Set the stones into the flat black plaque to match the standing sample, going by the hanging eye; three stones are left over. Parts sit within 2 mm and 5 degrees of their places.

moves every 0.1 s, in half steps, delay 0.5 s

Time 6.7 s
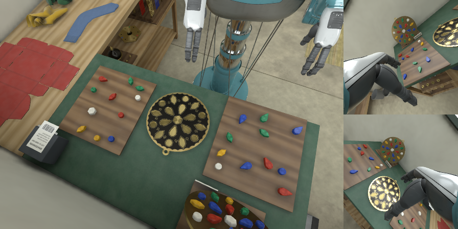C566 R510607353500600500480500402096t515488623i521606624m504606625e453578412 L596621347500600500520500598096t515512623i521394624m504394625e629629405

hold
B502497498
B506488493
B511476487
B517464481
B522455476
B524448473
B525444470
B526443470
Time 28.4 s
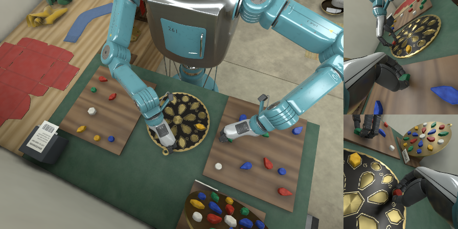C566 R484678296500600500543500410022t515527624i521564625m504565625e433642376 L544677300500600501598500520019t516471625i521437626m504438626e621617347

R481458527500496500500i500497500 L498478500i500506498
R466468548500492500500 L484468499498502500500
R453484570500490500500 L466464498
R442496585502486500500 L438474495500502500500e464502460
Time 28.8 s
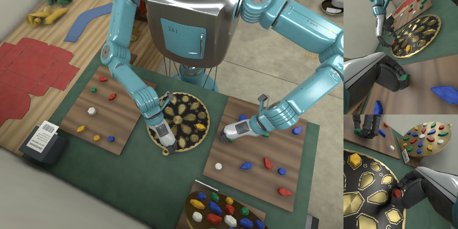C566 R484676296500600500543500410038t515520624i521573625m504572625e433642376 L544677300500600501598500520017t516471624i521438625m504439626e621617347

R435500595502486500500 L414486494500504500500
R433500599502484500500 L394494493500506500500
R433500599502484500500 L386498492
R433500599502484500500 L382504492500504500500
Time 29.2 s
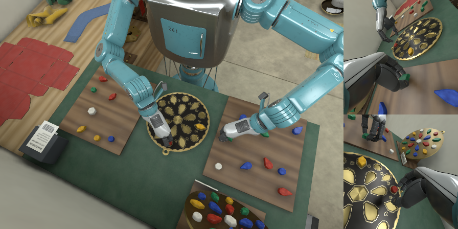C566 R479669303500600499547500412034t515522624i521571625m504572625e426641378 L542672299500600500598500520017t516470624i522439625m504439625e621617347

R433502597502486500500e426496589 L386510492500504500500
R440506589504486500500 L402520493500504500500
R448506576504488500500 L426526494
R465506554502492498500 L456526496500502502500e461510486
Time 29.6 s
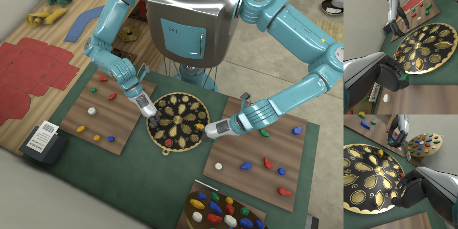C566 R466669323500600499556499417034t515522624i521571625m504572625e409646391 L523669298500600500599500517017t516470624i522439625m504439625e611619337

R478504533502494498500 L478522499
R491502516
L498504500
hold
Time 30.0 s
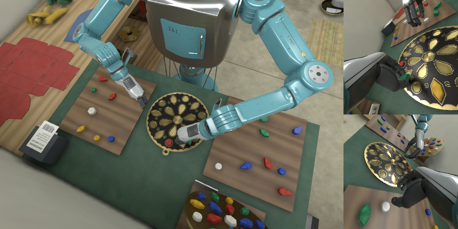C566 R453669342499600500564500423034t515522624i521571625m504572625e394646409 L501672297501600501599499514017t516470624i522439625m504439625e593623326

hold
R502514502 L500502500498502500500
R504526502498500502500 L498506500
R502534502 L498510500
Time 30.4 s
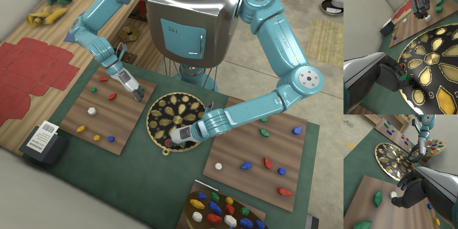C566 R449670348500600501566500425034t515522624i521571625m504572625e390645418 L497676296500600501599500513017t516470624i522439625m504439625e587625324

R500530502 L500514500
R500520502
R500508500
hold
hold
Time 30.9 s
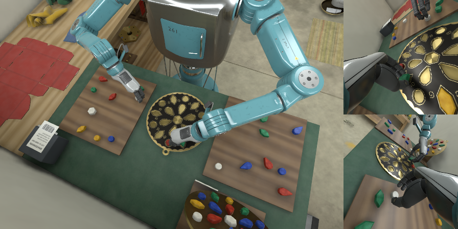C566 R449672348500600500566500425034t515522624i521571625m504572625e390646418 L497676296500600500599500512017t516470624i522439625m504439625e587625324

hold
R498500498t500504500i500495500m500495500 L500502500500496500500t500495499i499503499m500502499
R498500496 L500502500500492500500t500501500i500501500m500501500
Rt500504500i500495500m500494500 L500502500500500500500i500499500m500499500
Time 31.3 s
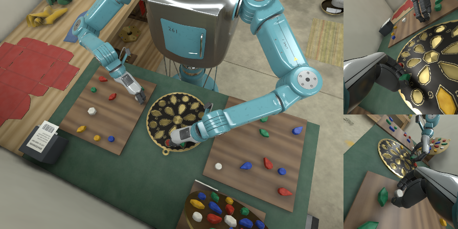C566 R449677349499600500566500425034t515522624i521571625m504572625e390648420 L496678296500600500599500512016t515470624i522439625m504439625e587626324

Rt500504500i500495500m500494500 L500502500500510500500t500502500i500498500m500498500
Rt500504500i500495500m500494500 L500502500500508500500t500502500i500497500m500497500
Rt500504500i500495500m500494500 L500502500500500500500t500503500i500497500m500497500
Rt500499500i500495500m500499500 Lt499507500i500493500m500491500
R498500500t500502499i500498499m501498499 L502500500t499508500i500492500m500490500
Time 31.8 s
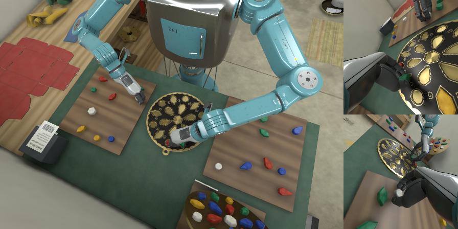C566 R449677348499600500566500425028t515525624i521568625m504568626e390648420 L496678296500600500599500515018t515471624i521438625m504439625e587626324

Rt500507498i500497498m501498498 L502490498t499508500i500493500m501491500
R500498500t501511497i500496498m500497498 L502476498500498500500i500495500m501494500
R500488500t500509498i500497499m500498499 L508462492500496500500t500499500i500499500m501500500
R502478498m500497499 L521458485500492500500t501497500i500502500m500503500
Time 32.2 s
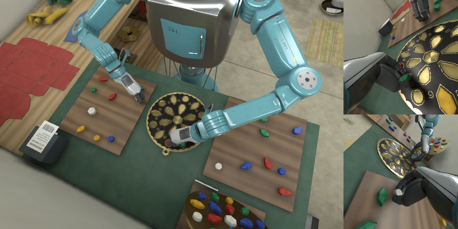C566 R449677348499600500566500425020t515528625i521563626m504562626e390648420 L496678296500600500599500512022t516473624i521435625m504436625e586626324

R509468486500504500500t500507499 L539468472500486500500
R518464469500508500500 L556484459500480500500
R533472442500514500500 L569496449500474500500e543486516
R546486420500518500500 L575500446500472500500e543486518
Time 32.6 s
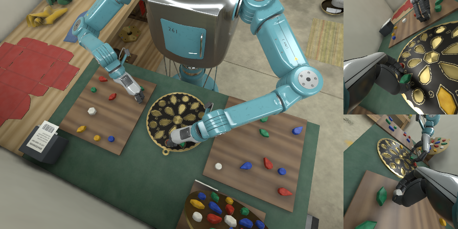C566 R449677348500600500566500425018t515528624i521561625m504562625e390648420 L497676296500600500599500513040t515481624i521427625m504426625e587625324

R555500405500522500500 L579500444500470500500
R557508401500524500500t501509498i499495499m500496499 L577502446500472500500
R552520412500522500500 L571504449500474500500
R541528432500518500500t501510497i500494498 L558504457500478500500
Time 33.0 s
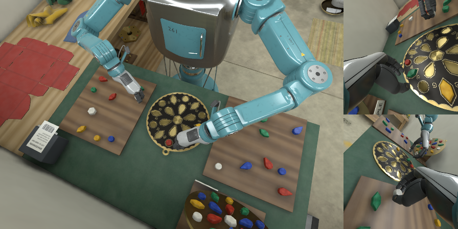C566 R451671345500600500564500423018t515529624i521562625m504562625e391646415 L504669291500600500598500522034t515478624i521429625m504428625e592622326

R524528457498512500500 L542504470500484500500
R511524479i500494498 L525504483500490500500
Rt500508498i499495499 L512502493
Rt500506499i499496499
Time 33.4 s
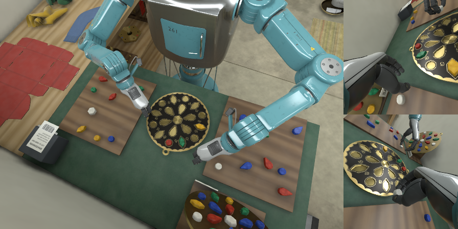C566 R461670326500600501552501415018t515529624i521562625m504562625e403647397 L520669279500600500591500542034t515478624i521429625m504429625e601620330

hold
Rm501497499 L500500500
Rt500507498
R500502498 L498506500
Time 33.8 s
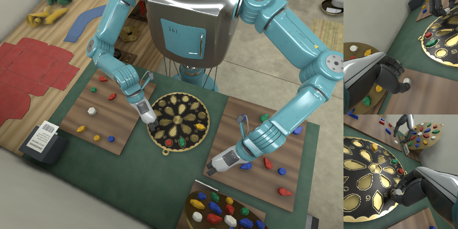C566 R467675316500600501544501410017t516529624i521561625m504562626e412648390 L530670273500600501585500552034t515478624i521429625m504429625e604620332

R500504498 L496518502
R500508498 L496530502498502498500
R500512500 L498532502
R500512500 L500524500500500500500
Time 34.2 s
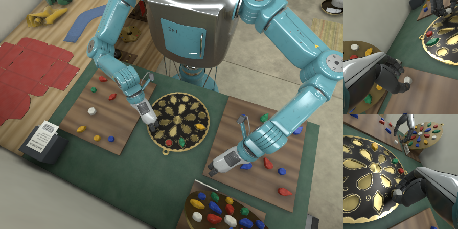C566 R467676316500600501544500410018t516529624i521561625m504562626e412649391 L530670272500600500585500553034t515478624i521429625m504429625e604620332

R500508500
hold
L500500500
Rt500509498i500496499m500497499
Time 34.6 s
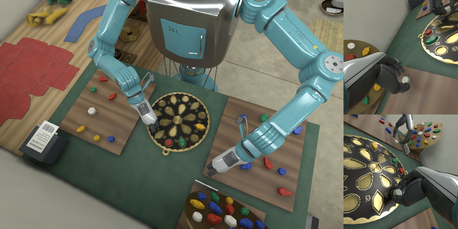C566 R467676316500600500544500410018t516529624i521561625m504562626e412649391 L530674272500600500585500552034t515478624i521429625m504429625e604622332

Rt500507498i500497499m500498499 Lt500499500i500501500m500502500
Rt500502500i500499500m500499500 L502500498t500496500i500504500m500505500
Rt500499500i500501500m500501500 L502500496
Rt500498500i500502500 Lt500496500i500504500m500505500
Rt500498500i500502500m500502500 Lt500497500i500504500m500505500
Rt500497500i500503500m500503500 Lt500497500i500504500m500505500
Rt500494500i500508500m500509500 Lt500497500i500504500m500505500
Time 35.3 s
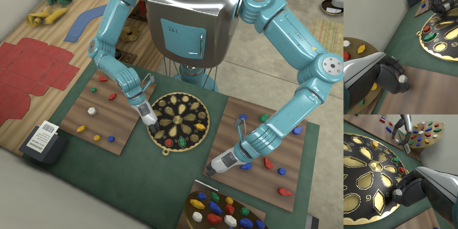C566 R467678316500600500544500410018t516529624i521561625m504562625e412650391 L530677273500600500585500552034t515478624i521429625m504429625e603623332

Rt500493500i500509500m500510500 Lt500496500i500504500m499500500
R500500500t500493500i500509500m500509500 Lt499501500i500504500m500499500
R500490500i500506500m500506500 Lt499500500i499500500m500501500
R498476498500502500500t500499500i500504500 L500500498t500495499i500501499m500503499
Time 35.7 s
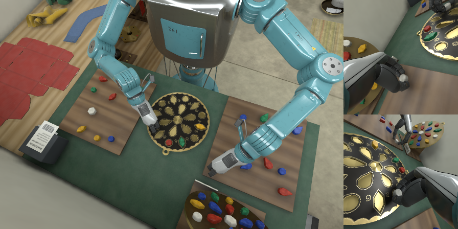C566 R467678316500600500544500410021t516527624i521563625m504563625e412650391 L530677272500600500585500552024t516473624i521434625m504435625e603623332

R488462495498504500500t500503500i500499500m500499500 L500490498t501491498i500503499m500504499
R472458491498508500500i500497500m500497500 L498480502t501492498i500503499
R449468481500512500500t500503500m500496500 L491468514500502500500i500504499
R429482475502518500500 L481466527500504500500e506482500
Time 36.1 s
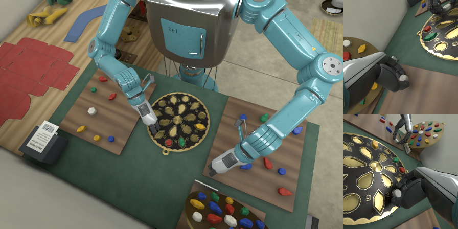C566 R467678316500600500544500410036t516520624i521571625m504572625e412650391 L530677272500600500585500552020t515472625i521438625m504437626e603623332

R411492468500522500500 L464474548500508500500e504484500
R402498465500526500500 L450486572500510500500t500493499m500504499
R400502463500526500500 L440498587502512500500
R402502465500526502500 L436510591502514500500t500491498i499505498m500504498
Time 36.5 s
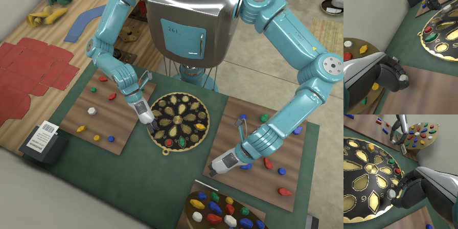C566 R465671315500600500541500409037t516521624i521573625m504573625e411647390 L530675272500600500585500552018t516471624i521438625m504438626e603622332

R411504468500522502500 L442520579502512500500t500490497i499506498
R423506472500520500500 L455526562502510500500t500489497m501506498
R447506481500514500500 L472526539
R467504488498510502500 L487522519500504502500
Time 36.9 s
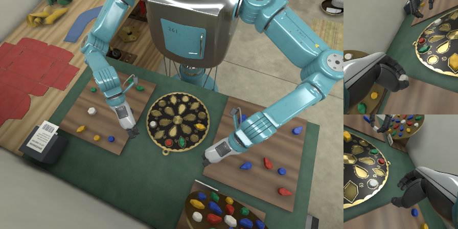C566 R447669309500600500527500404034t516522624i521571625m504571625e407644391 L523669282500600499588500548018t516471624i522438625m504438626e604619332

L496512508
R496500498
L500500500
hold
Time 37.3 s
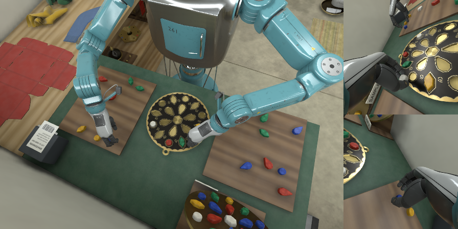C566 R429670302500600501511501401034t516522624i521571625m504571625e404641392 L511673298501600500591499541017t516471624i521439625m504438625e602622330

hold
hold
R502514500500486500500 L500502500
R504526500500474500500 L498506498
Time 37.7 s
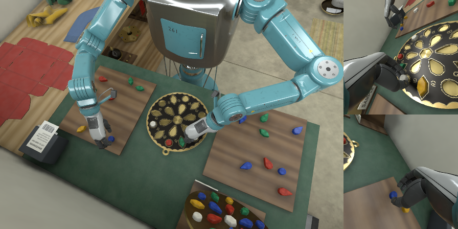C566 R424670300500600500507500400034t516522624i521571625m504571625e404641392 L509676301500600500592500539017t516471624i521439625m504438626e601624330

R504532502500480500500 L498510498
R502530502 L500512500
R500520500 L502510500
L500504500
R500500500 L500502500500498498500
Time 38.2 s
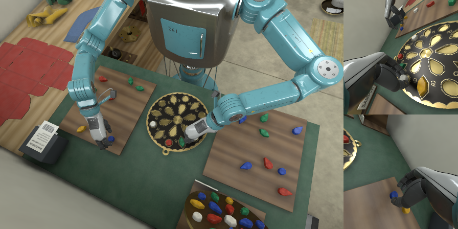C566 R425672300500600500513500401034t516522624i521571625m504571625e404641392 L509676301500600500592500539017t516471624i521439625m504438626e601624331

hold
L500502500500500500500
R498500500t499504500i500496500m500495500 Lt500495499i500503499m500503499
R496500498 Lt500499500i500500501m500500501
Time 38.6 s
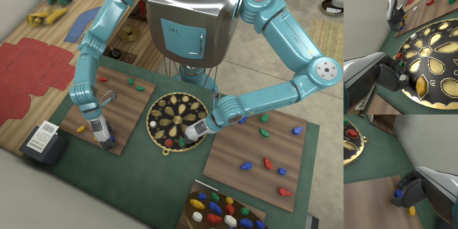C566 R425677301499600500519500402034t516522624i521571625m504571625e404643393 L509678300500600500592500539017t516471624i521439625m504438626e601625331

Rm500495500 Lt500501500i500499500m500499500
Rt500504500i500496500m500495500 Lt500501500i500498500m500498500
Rm500495500 Lt500502500i500498500m500497500
Rt500504500i500496500m500495500 Lt500503500i500497500m500496500
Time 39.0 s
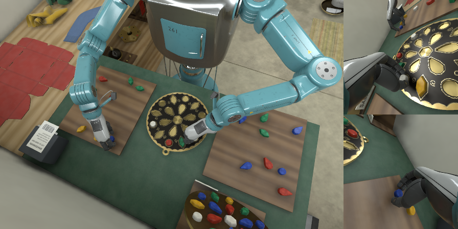C566 R425677301499600500519500402034t516522624i521571625m504571625e404643393 L509678300500600500592500539017t516471624i521439625m504439626e601625330

Rt500499500i500496500m499500500 Lt500507500i500494500m500490500
Ri500496500m500501500 Lt499507500i500494500m500490500
R498500500i500496501 L500496500t499507500m500491500
Ri500498500 L500484500t499505500
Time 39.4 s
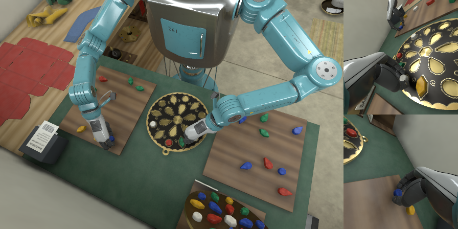C566 R424677300500600500519500402023t515527624i521566625m504564625e404643393 L509678300500600500592500539021t516473624i521437625m504437626e601625330

R498494500t501505499i500499499m500498499 L508468496t500501500i500499500m500499500
R500484500t501507499i500499499m500497499 L523458489500496500500t500497500m500503500
R510472506 L547462478500492500500e533472516
R521464515500502500500t500505499i500497499e488488503 L574476468500490500500m500503500
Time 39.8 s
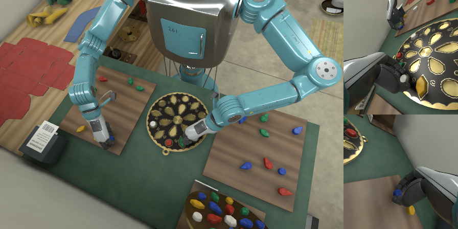C566 R424677300499600500519500402021t515526624i521562625m504563626e404643393 L509678300500600500592500539034t515478624i521431625m504428625e601625330

R540468532500504500500t500505499i500496499m500497499 L596490459500486500500
R564480549500508500500t500506499i500495499 L610496451500484500500
R585492566502510498500t500507498i499495498 L619500450500484500500
R598498575502512498500t500509498i499495498m500496499 L621502448500484500500
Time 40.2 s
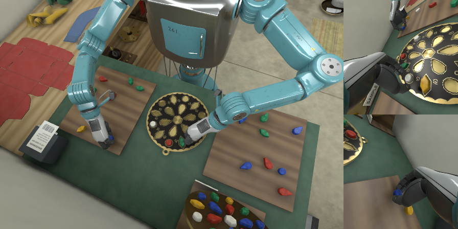C566 R424675300500600500519500402019t515528624i521562625m504563625e404642393 L512671299500600500591500541036t515479624i521429625m504427625e602622331

R602500579502512500500t500510498i499494498 L621500448500482500500
R606500581502512500500 L619500448500482498500
R604502581502514500500 L619502448500482498500
R604508579502514500500 L619502448500482500500
